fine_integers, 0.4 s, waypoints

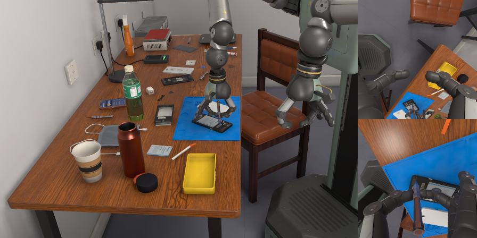R 500 -97 68, -1 0 -100, 70 -72 0, 5, tips 0 -13 129, 23 81 144, 0 10 131, -23 81 144. L 473 288 217, 18 1 -98, 98 -2 18, 26, tips 0 23 129, 23 -102 129, 0 -21 131, -23 -102 129. Base. Camera 1066 995 770, -31 -81 -49, -92 39 -8
49956,-9704,6820,29074,11846,-114,511,0,-1320,12895,2303,8101,14427,0,961,13054,-2303,8102,14427,47290,28814,21688,21473,21086,2064,2612,0,2308,12910,2303,-10236,12906,0,-2074,13113,-2303,-10232,12927,0,0,0

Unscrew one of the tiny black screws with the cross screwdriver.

49713,-9761,6825,31292,-2930,-151,0,0,719,11464,2303,8152,14386,0,-2331,9485,-2303,8152,14387,47319,28746,21699,21481,21089,2071,2654,0,2361,12916,2303,-10206,12906,0,-2085,13104,-2303,-10236,12925,5,-3,0
